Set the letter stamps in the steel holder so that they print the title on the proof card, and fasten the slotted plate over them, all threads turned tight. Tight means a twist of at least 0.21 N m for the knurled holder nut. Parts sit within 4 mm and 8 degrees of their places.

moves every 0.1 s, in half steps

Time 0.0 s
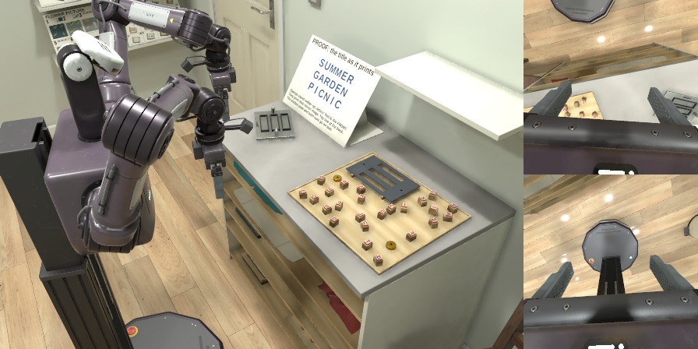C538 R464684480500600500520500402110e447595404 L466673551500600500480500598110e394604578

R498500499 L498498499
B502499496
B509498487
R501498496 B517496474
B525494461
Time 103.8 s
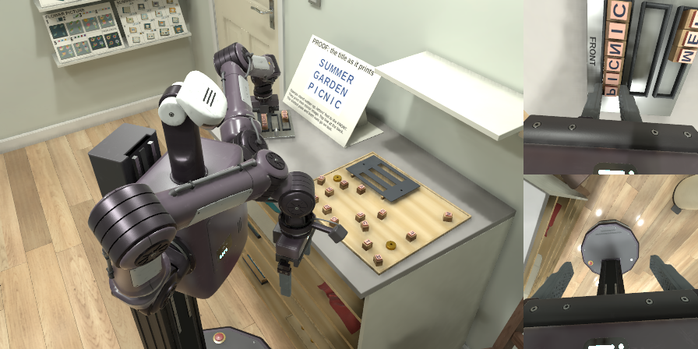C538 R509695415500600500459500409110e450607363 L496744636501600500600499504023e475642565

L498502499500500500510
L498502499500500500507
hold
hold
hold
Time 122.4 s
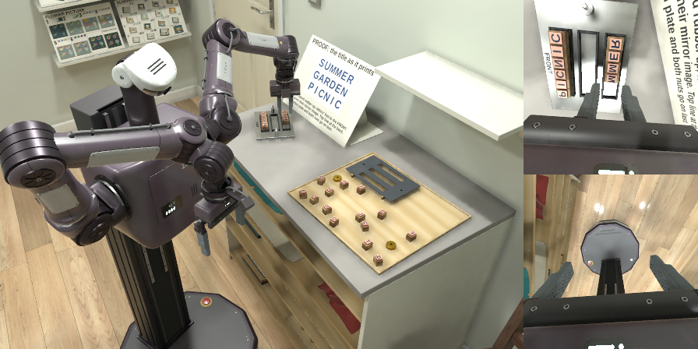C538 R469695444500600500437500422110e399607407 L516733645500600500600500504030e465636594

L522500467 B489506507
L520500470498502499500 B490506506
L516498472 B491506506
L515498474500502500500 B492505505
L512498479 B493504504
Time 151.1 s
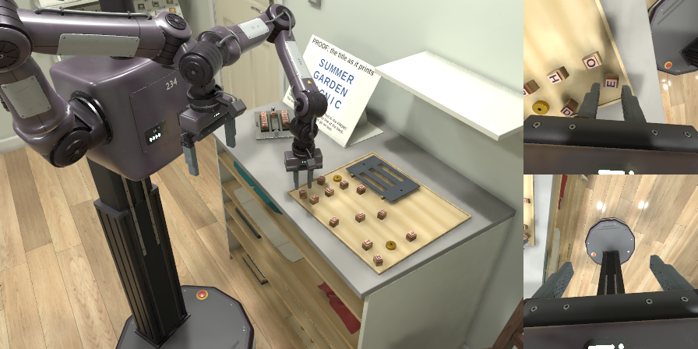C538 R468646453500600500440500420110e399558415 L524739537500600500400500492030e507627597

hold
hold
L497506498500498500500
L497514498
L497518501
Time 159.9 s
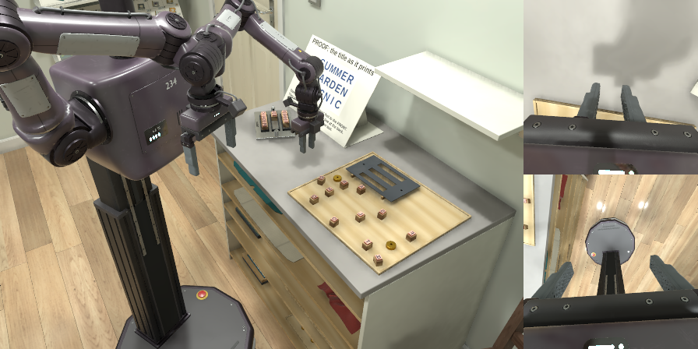C538 R468646453500600500440500420110e399558415 L533734578501600500575500566030e480623611

L537516383500468500500
L532516401498474499500
L522516426498480499500
L513510456500488500500
L503504481500494500500
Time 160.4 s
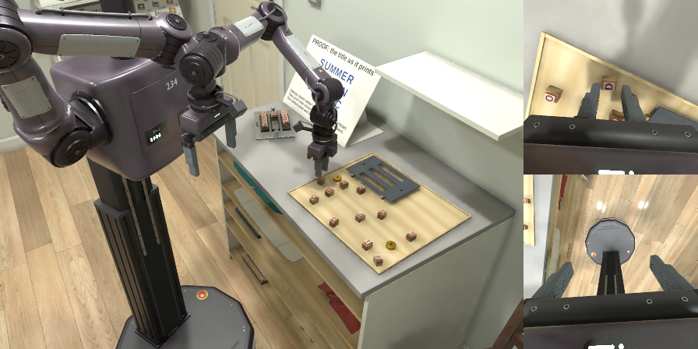C538 R468646453500600500440500420110e399558415 L541739554500600500559500580030e502627601

L500500493
hold
hold
hold
L497504501
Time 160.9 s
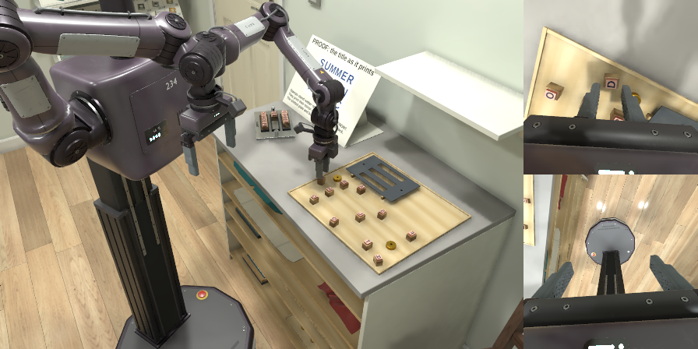C538 R468646453500600500440500420110e399558415 L541739553500600500559500581030e503627600

L497512501500502500500
L497516501
L497520501
L498518499
L498512499
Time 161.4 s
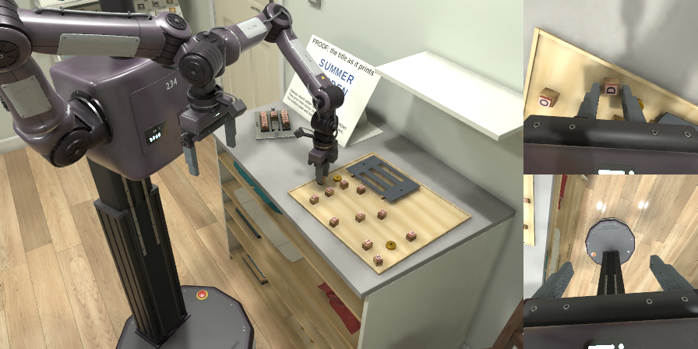C538 R468646453500600500440500420110e399558415 L541744553500600500559500581030e505628598

L498506499
hold
hold
L497498501500500500487
hold
hold
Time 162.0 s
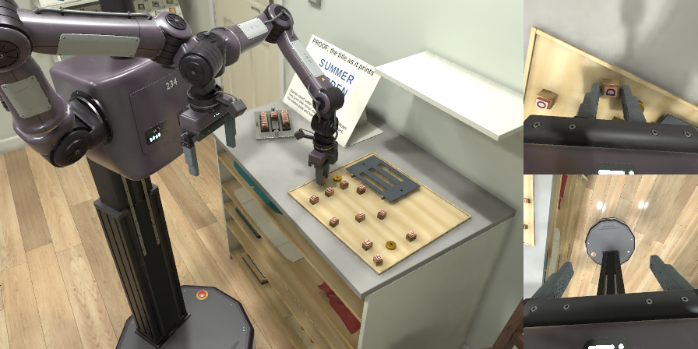C538 R468646453500600500440500420110e399558415 L542745553500600500559500581030e506628598

hold
hold
hold
L497498501498500499492
hold
hold
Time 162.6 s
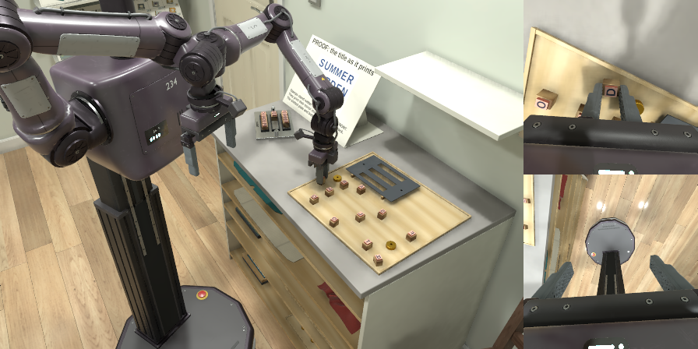C538 R468646453500600500440500420110e399558415 L542745553500600499559500581023e505628598

hold
L497484498
L498470499
L498462503
L491458511502502501500
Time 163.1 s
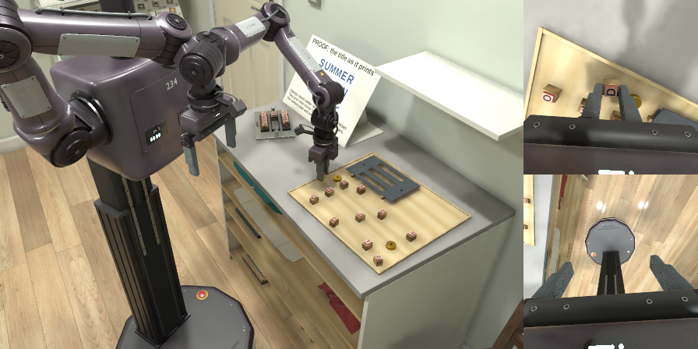C538 R468646453500600500440500420110e399558415 L541740553500600499559500581023e503627600

L485464531502508501500
L478472555500516500500e440496532
L465476585500524500500e416496543
L456478607500528500500
L451478621500532500500
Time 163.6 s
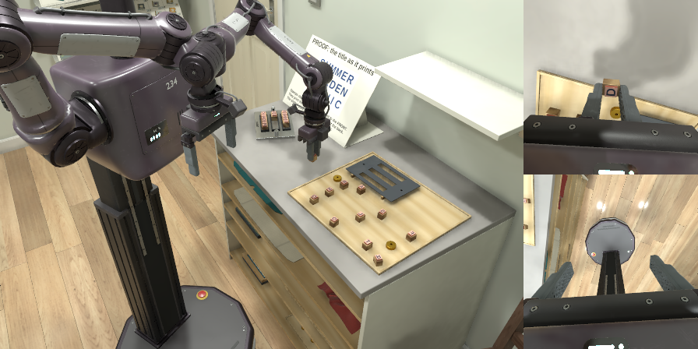C538 R468646453500600500440500420110e399558415 L534732572500600499572500569023e483625610

L452478624501534498500
L453480622501534498500e416474512
L452486624500534500500e430474504
L451496626502534501500e447472501
L452504624503534499500e468474498
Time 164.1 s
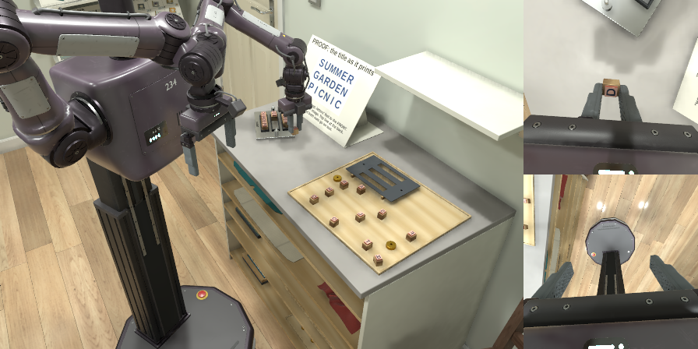C538 R468646453500600500440500420110e399558415 L522728607500600500591500542023e460616614

L452512624500534500500e478478497
L451512626500534500500e492484497
L452510620501532498500e501490498
L457510608501530498500e514498500
L465510585503524499500e516506501
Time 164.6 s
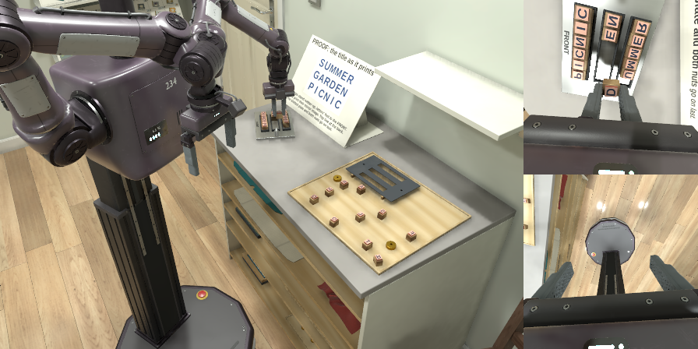C538 R468646453500600500440500420110e399558415 L510731638500600499599500515023e459612613

L476510558503518499500
L486506532
L493500510500502500500
hold
hold
hold
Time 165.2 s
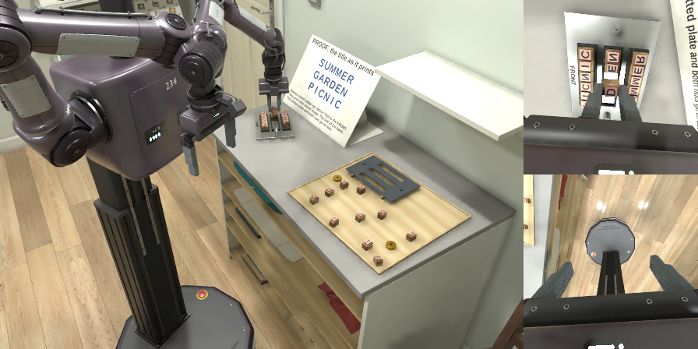C538 R468646453500600500440500420110e399558415 L506733649500600500600500504023e461614613

L498504499
L498512499
L498520499
L498526499
L497528498
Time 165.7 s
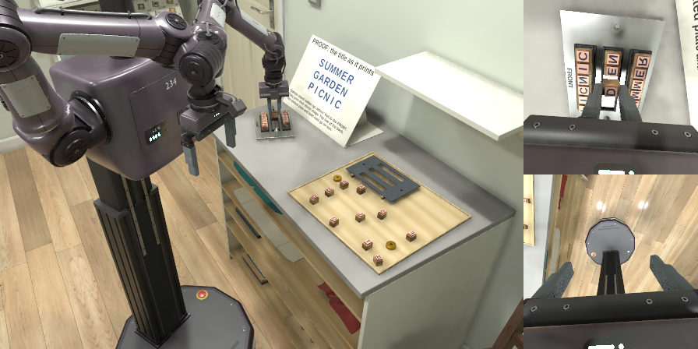C538 R468646453500600500440500420110e399558415 L506737649500600500600500504023e462616614

L498526499
L499520502
L496514502
L497510501
L497506501
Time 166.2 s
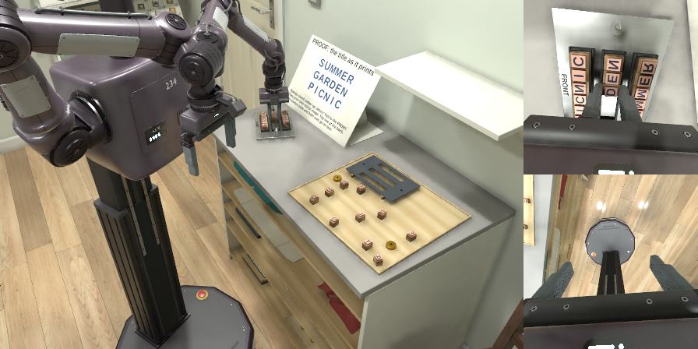C538 R468646453500600500440500420110e399558415 L506743649500600500600500504023e465620614

L497502501
hold
hold
L497502501500502500510
L497502501500502500507
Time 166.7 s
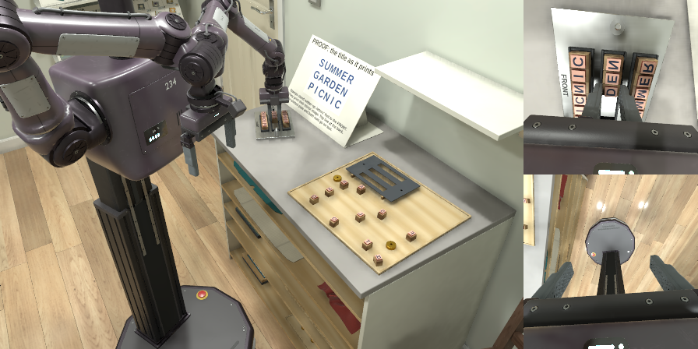C538 R468646453500600500440500420110e399558415 L506744649500600500600500504023e465620614

hold
hold
hold
hold
L497494498
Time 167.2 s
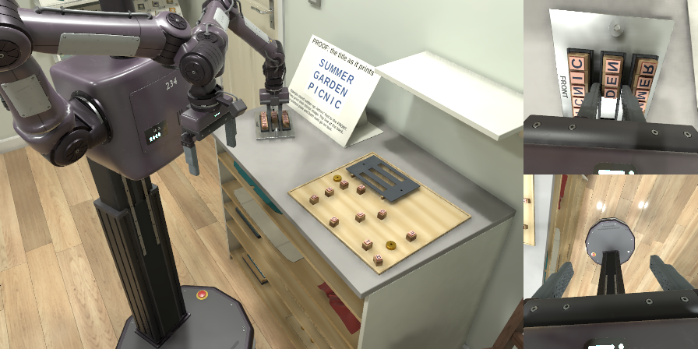C538 R468646453500600500440500420110e399558415 L506744650500600500600500503030e465621614

L497484498
L498474499
L499468497
L502464489500498500500
L514472468498494499500
